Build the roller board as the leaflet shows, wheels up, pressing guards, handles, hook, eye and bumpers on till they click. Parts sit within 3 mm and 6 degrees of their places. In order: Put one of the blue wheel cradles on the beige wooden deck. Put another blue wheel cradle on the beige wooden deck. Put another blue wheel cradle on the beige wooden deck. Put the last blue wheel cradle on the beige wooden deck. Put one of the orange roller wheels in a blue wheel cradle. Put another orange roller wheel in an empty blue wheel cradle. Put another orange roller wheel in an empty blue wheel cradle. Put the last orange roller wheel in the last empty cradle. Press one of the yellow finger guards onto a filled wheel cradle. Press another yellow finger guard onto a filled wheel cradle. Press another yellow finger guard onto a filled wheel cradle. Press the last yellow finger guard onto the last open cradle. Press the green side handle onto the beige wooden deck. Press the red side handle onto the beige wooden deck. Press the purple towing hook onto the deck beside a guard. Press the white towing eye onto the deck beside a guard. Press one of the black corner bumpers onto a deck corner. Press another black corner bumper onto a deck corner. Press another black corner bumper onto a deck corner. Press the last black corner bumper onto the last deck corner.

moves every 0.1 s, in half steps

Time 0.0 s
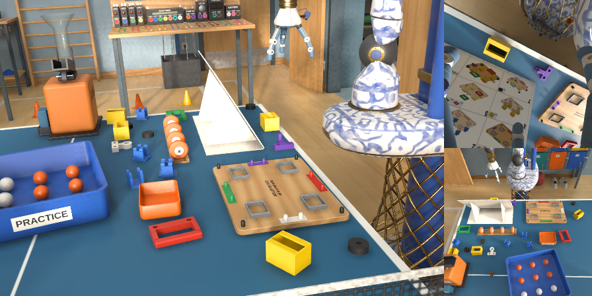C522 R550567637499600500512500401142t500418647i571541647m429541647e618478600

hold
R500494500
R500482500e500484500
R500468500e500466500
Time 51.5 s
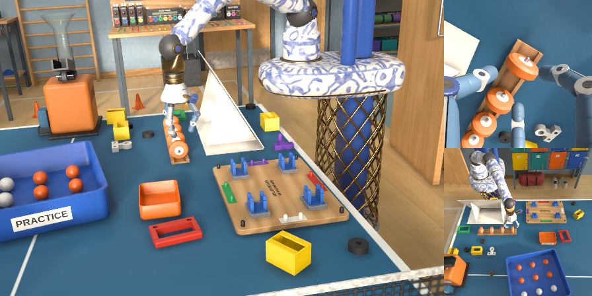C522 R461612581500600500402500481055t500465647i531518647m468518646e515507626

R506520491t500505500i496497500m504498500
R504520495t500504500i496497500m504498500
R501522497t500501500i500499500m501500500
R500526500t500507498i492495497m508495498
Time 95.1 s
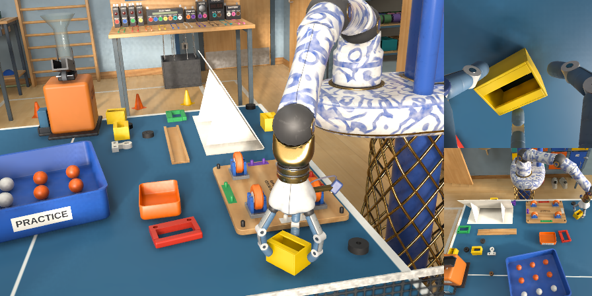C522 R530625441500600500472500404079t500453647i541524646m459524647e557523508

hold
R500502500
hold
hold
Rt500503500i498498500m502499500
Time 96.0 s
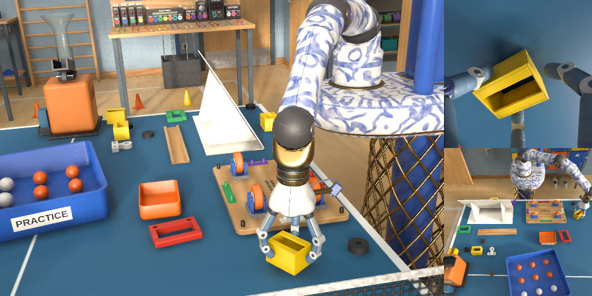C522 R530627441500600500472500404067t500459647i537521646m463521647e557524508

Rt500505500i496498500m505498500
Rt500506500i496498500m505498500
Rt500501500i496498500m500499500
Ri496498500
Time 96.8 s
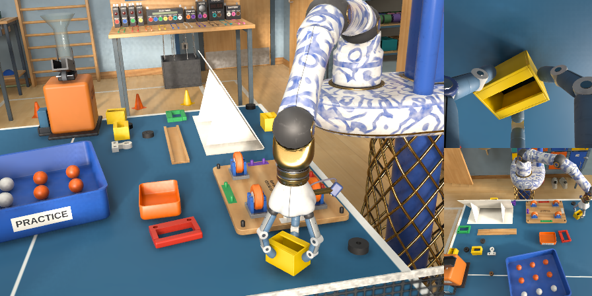C522 R530627441500600500472500404058t500463647i530517646m466520647e557524508

Rt500520494i479487491m525486491
R501494502t500521493i476486489m526484489
R503474508500502500500
R507452517500506500500m524484490
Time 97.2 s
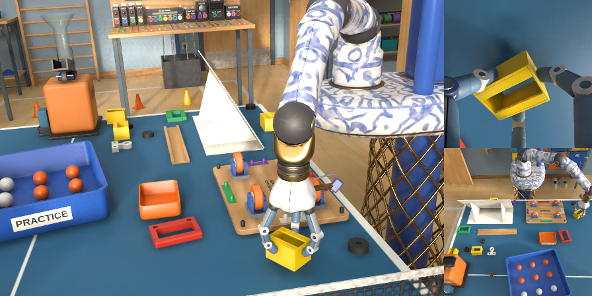C522 R531623442500600500471500404055t500464646i528516646m468520646e557522508

R517442542500514500500i477488490
R527442568500522500500
R534444586502528499500
R535450590502532499500
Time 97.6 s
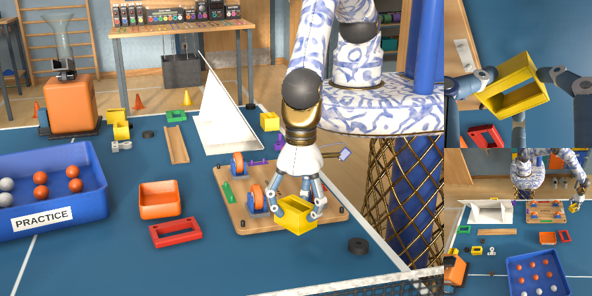C522 R536611457500600499455499410055t500464646i528516646m468520646e560500515

R535456590502534499500
R538456591502534499500
R537456593502534499500
R536460592502532499500
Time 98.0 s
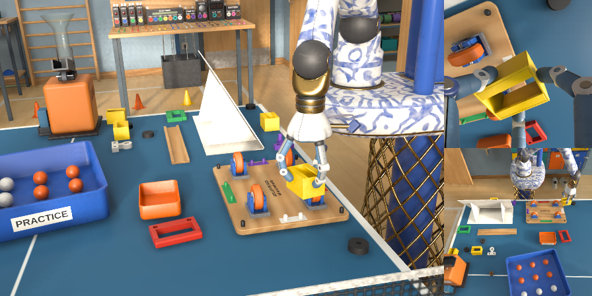C522 R544602476499600499435499424055t500464646i528516646m468520646e566482526

R537470593503530498500m524483490
R537482589503526498500
R526506567502516499500
R515524540502508499500
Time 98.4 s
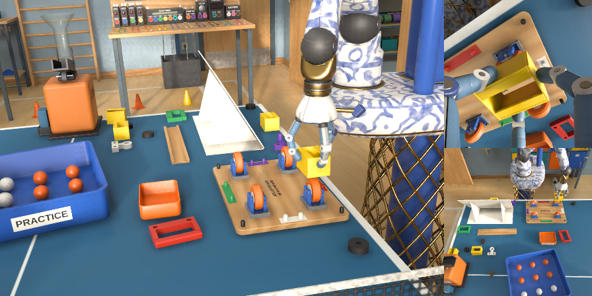C522 R550601492500600499424499435055t500464646i528516646m468519646e571472536

R507522517
R502508506
hold
hold
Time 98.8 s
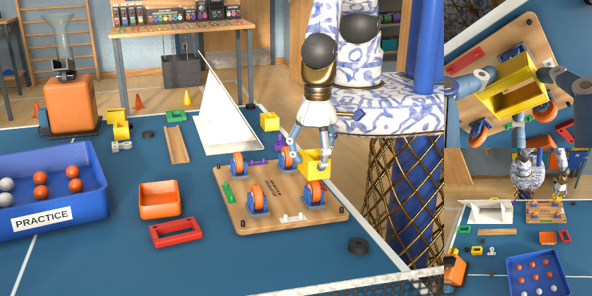C522 R550603494500600500423500436055t500464646i528516646m468519646e571473535

R501508497503500501500
R502516496
R502530496503500501500
R500542500
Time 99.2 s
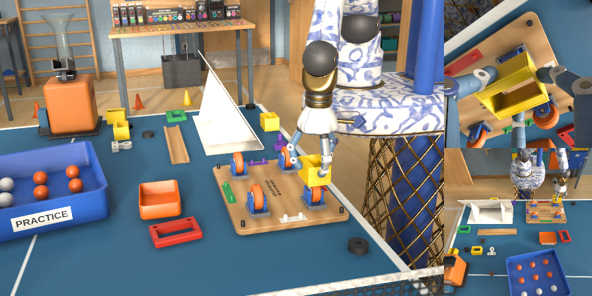C522 R551608493500600502423501436055t500464646i528516646m468519646e571475532

R500544500m523482489
R500542500
R500538500
R500534500
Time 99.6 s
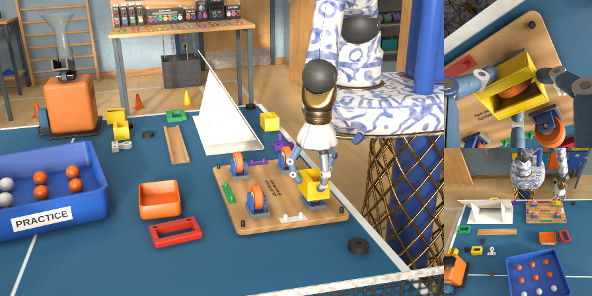C522 R550617493500600502423501436055t500464646i527517646m467519646e568481526

R500530500
R500528500
R501522502
R501514502
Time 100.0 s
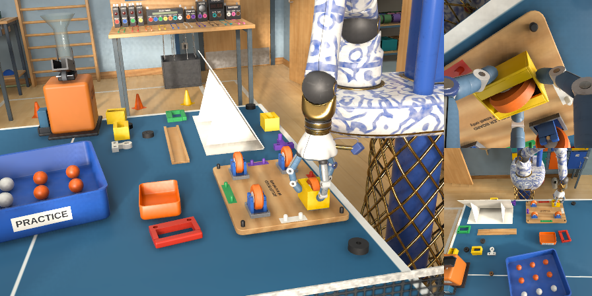C522 R550622493500600502423501436055t500464646i527517646m467519646e566485523

R500508500
hold
Ri480487491m525484490
hold
R500502500t500524491i475485488m530481486
R500506500t500536483i462477475m542474473
R500510500t500538481i460476473m544473471
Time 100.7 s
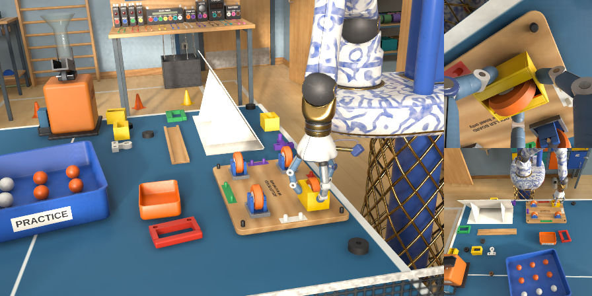C522 R550623493500600502423501436054t500465646i527516645m467519646e566486522

R500514500i461476472
R500518500m544472471
R498522501i460476472m544474472
R498524501
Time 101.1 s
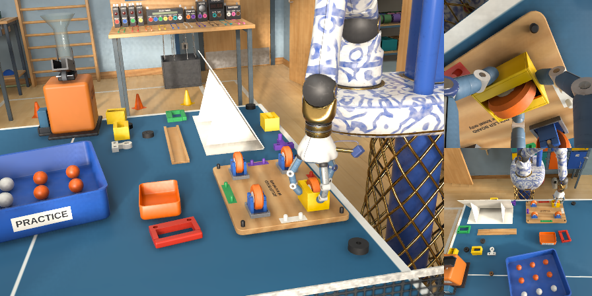C522 R551624493500600502423501436053t500465645i526516644m468519646e566487522

R498530501
R498534501
R499500498
hold
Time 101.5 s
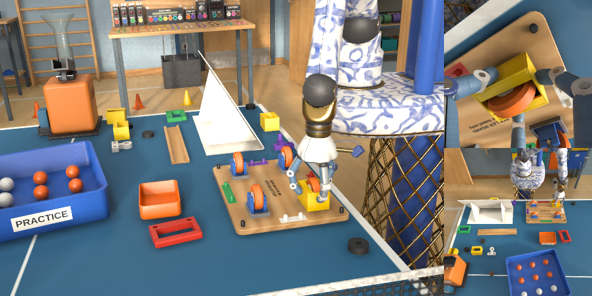C522 R551624493500600502423501436052t500465645i526515644m468519646e566487522

hold
R498502501
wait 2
R499500503
hold
R498498501
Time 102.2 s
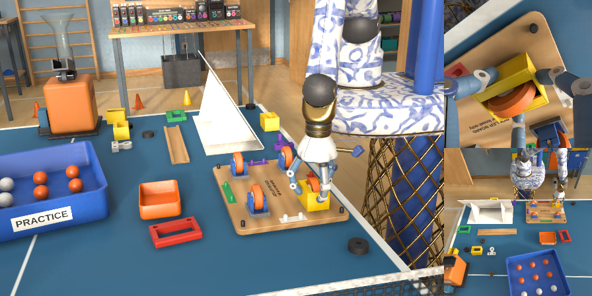C522 R551623493500600502423501436052t500465645i526516644m468519646e566487522

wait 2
Rt500520493i478487489m525485490
Rt500501500i499500500m501500500
Rt500499500i500500501m499500500
Rt500499500i501500500m499500500
Rt500499500i501500500m499500500
Rt500499500i501501500m499501500
Rt500491500i510506500m493504500
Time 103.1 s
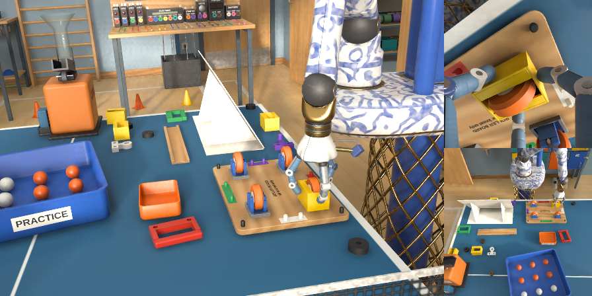C522 R550623493500600502423501436060t500461646i530518645m465521646e566486522

R501500502t500489500i514508501m492504500
Rt500492500i510506501m495502500
Rt500498501i504502501
R500486500
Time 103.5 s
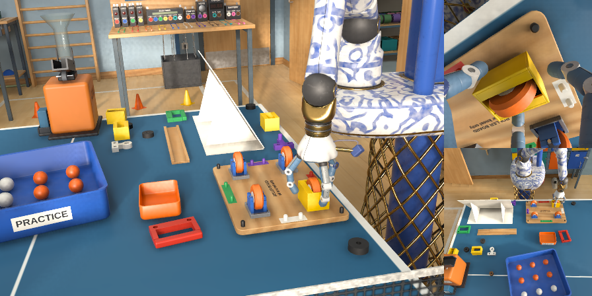C522 R551623493500600502423501436079t500452647i541524647m459524646e566486522

R497460499
R483438500500492500500
R456428499499480498500
R429440495499472498500
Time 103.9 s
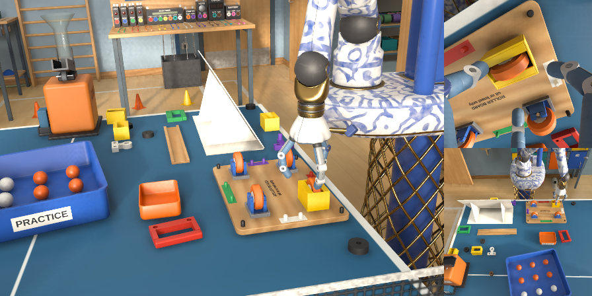C522 R544610493500600501430501429079t500452647i541524647m459524646e566479530

R409462494502466499500
R401480493502464499500
R401490493500462500500
R407496495498462501500
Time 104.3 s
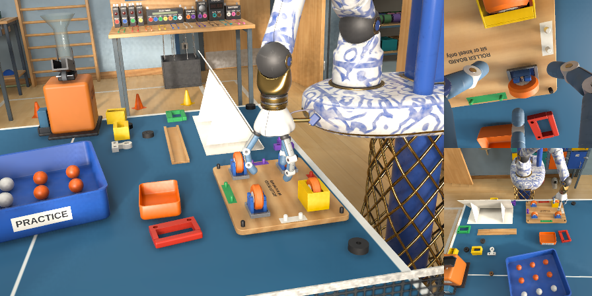C522 R524606491500600501452501412079t500452647i541524647m459524646e555481535

R412498495498462501500
R412498495499464498500
R410496496500464500500
R411496493498464501500
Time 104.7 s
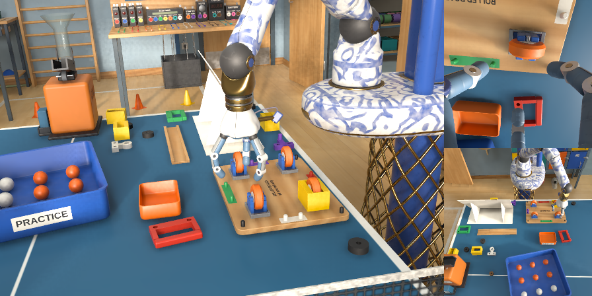C522 R505605490501600501477501403079t500452647i541524647m459524646e543488538

R411496493498462501500
R405498495498462501500
R401498493498464501500
R398504492498464501500
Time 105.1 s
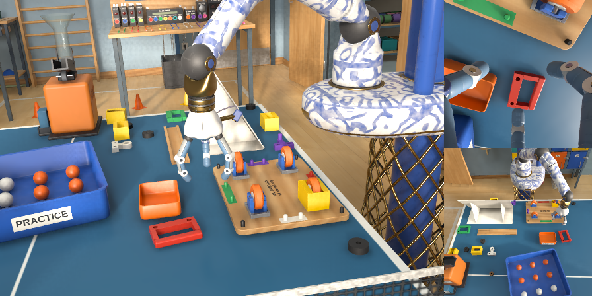C522 R484605488501600500505500400079t500452647i541524647m459524646e533499540

R396516493498466501500
R413530494498474501500
R444542497498486501500
R474536498
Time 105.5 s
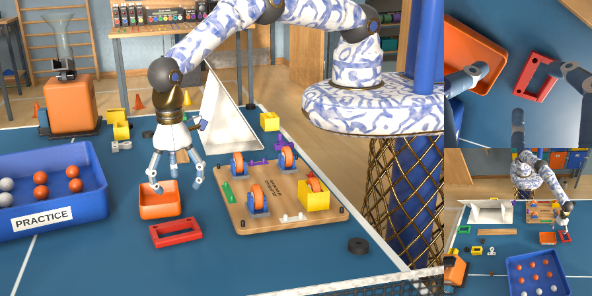C522 R469612487502600500521500402079t500452647i541524647m459524646e525519539

hold
hold
hold
R500500500
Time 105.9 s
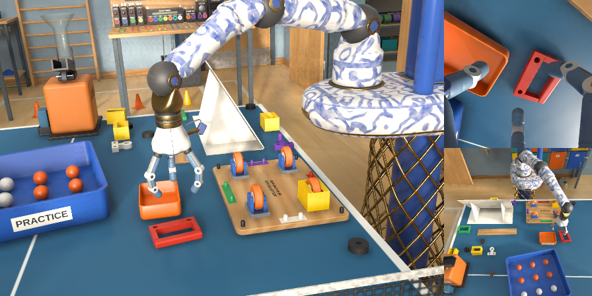C522 R468613487501600500521499402079t500452647i541524647m459524646e524521538

B500498500
R500500500 B500493500
B501485500
B502477500
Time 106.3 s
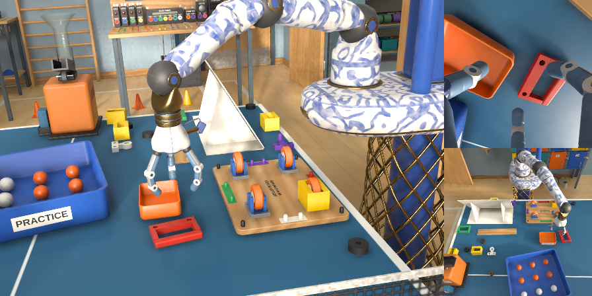C522 R467613491500600500521500402079t500452647i541524647m459524646e524521541

B503470500
B503463499
B503456499
B503450499
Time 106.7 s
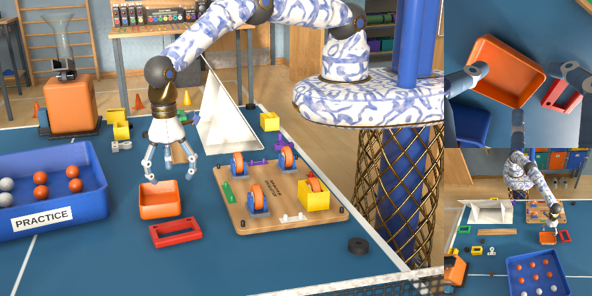C522 R463613508500600500520500402079t500452647i541524647m459524646e520521556

B504444500
B504439500
B505435499
B505433499
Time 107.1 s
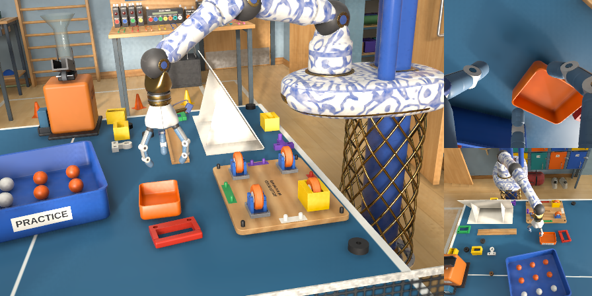C522 R457613530500600500520500402079t500452647i541524647m459524646e513521581

B505431499
B505429499
B505429499
B505429499
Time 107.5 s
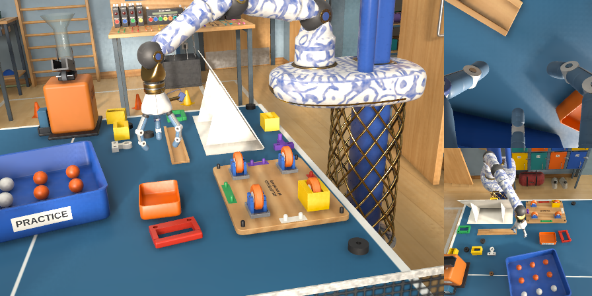C522 R448613564501600500520499402079t500452647i541524647m459524646e506521611

B505431499
B505433499
B505436500
B504440500
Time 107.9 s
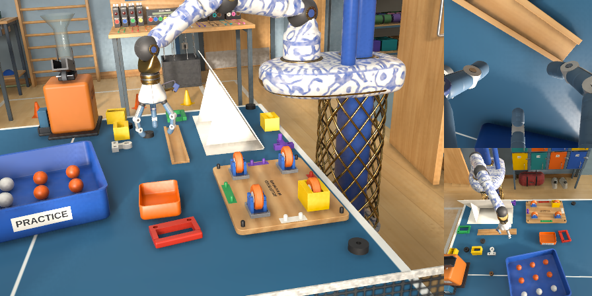C522 R441613591501600499520499402079t500452647i541524647m459524646e499521639

B504444499
B503450499
B503456499
B503463500
